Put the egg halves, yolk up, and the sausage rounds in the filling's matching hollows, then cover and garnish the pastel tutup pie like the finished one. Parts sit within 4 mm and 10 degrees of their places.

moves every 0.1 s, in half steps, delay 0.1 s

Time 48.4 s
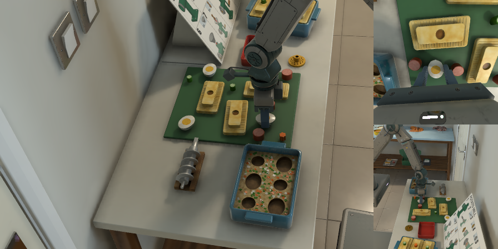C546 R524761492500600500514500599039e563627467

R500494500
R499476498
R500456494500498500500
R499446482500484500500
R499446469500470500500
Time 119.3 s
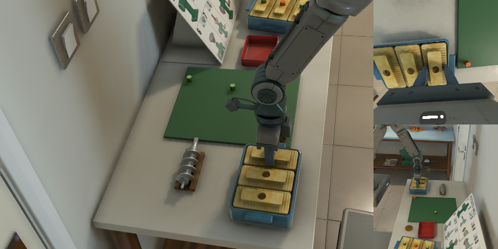C546 R523750453500600501527499596041e574620443

R525464562500504500484
R533486584499506498500
R537508589500506500500
R531542576500506500500
R521568556500506500500
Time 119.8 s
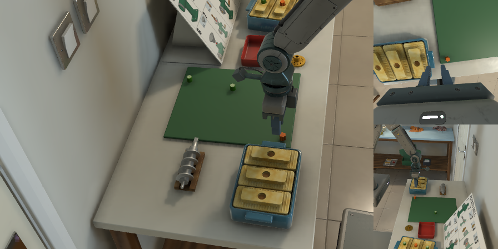C546 R530743469500600500531500595025e582615450

R512568532
R506552513
R503526503
R500510500
hold
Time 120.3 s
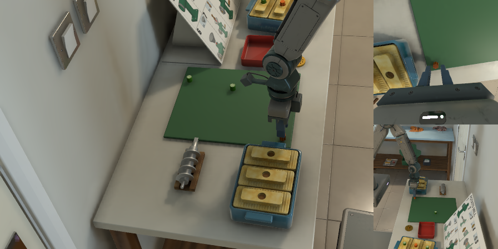C546 R533757477500600500533500594025e571621456

hold
R502508499500514500500
R504518499500526500500
R502526499500520500500
R500524500500508500500
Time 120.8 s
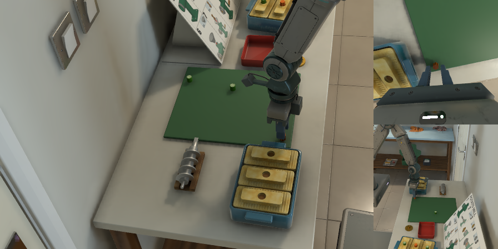C546 R533759477500600500541500591025e569622456

R502516499
Re494504493
hold
R500500500500500500490
hold
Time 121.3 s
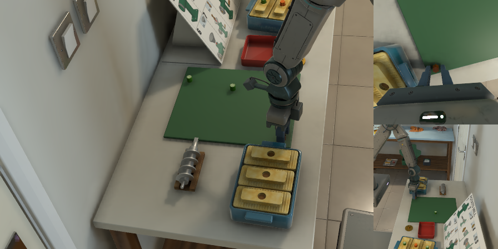C546 R533762477500600500545500589025e566624456

hold
hold
hold
hold
R499476498
R498448494500498500500
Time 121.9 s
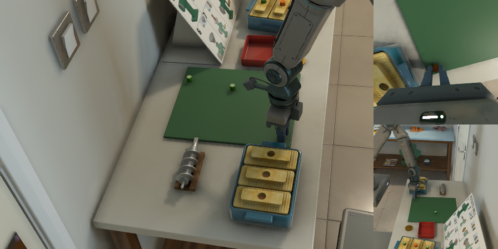C546 R533762477500600500545500589015e566624456

R495422483500494500500
R488414468500490500500
R477422444500488500500
R471442423500486500500
R466468408500486500500
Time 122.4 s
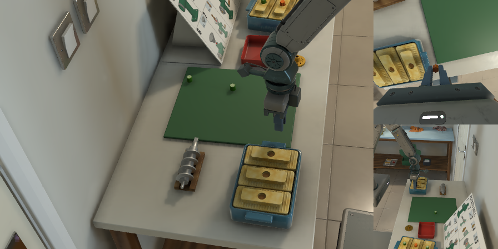C546 R530743468500600500538500593015e581616449

R463488403500486500500
R462500401499488498500
R463504404499488498500
R472510425500490500500
R481514451
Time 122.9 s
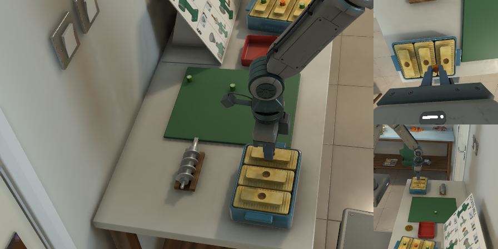C546 R521741443500600501527499596015e581617440

R491510478
R498504492
hold
hold
R498502501
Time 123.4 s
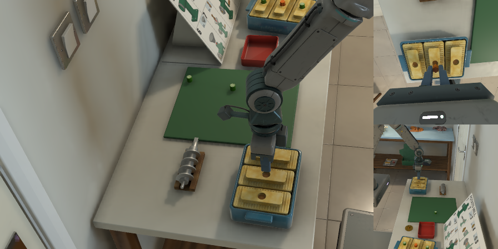C546 R519742438500600500526500597015e579618436

R499516498
R499532498500502500500
R499534498
R498524501
R500510500
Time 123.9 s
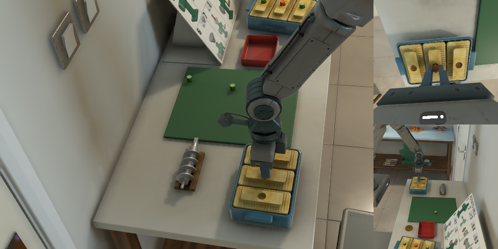C546 R519748438500600500527499596015e575620435

hold
R500500500
hold
R500500500500500500510
hold
hold
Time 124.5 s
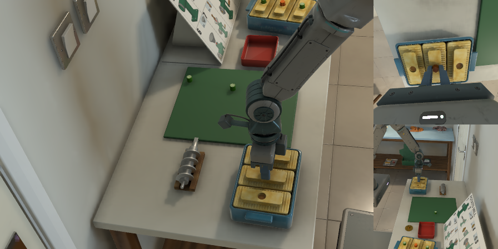C546 R519749438500600500527500596025e574621435

hold
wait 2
R501474502
R500448506
R496446535
R491464567
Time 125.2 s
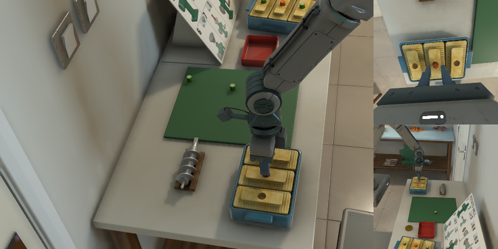C546 R519742439500600500526500596025e578619436

R486482592e496498530
R484490601e486502531
R485496605e479506533
R484500607
R484500607
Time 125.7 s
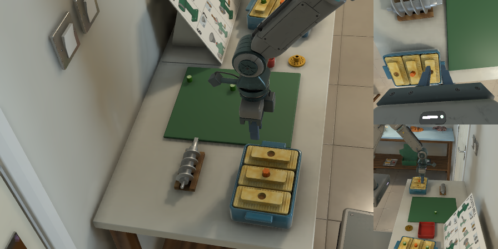C546 R515738463500600500527500596025e577618445

R483500605
R485500605
R483500605500502500500
R483498605
R483500605
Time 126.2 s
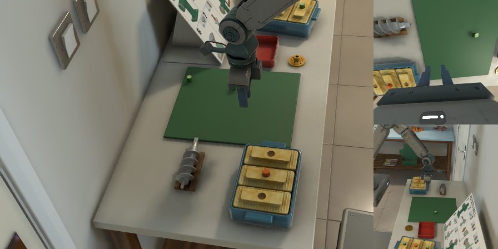C546 R510738491501600500527500596025e569622456

R485500605
R485504605501500502500
R485516603
R485534596
R487558577e455552547
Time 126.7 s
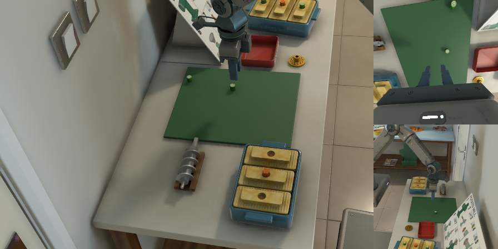C546 R506740518500600500527500596025e562629470

R491576555
R496570528
R499552511
R499526502
R500510500
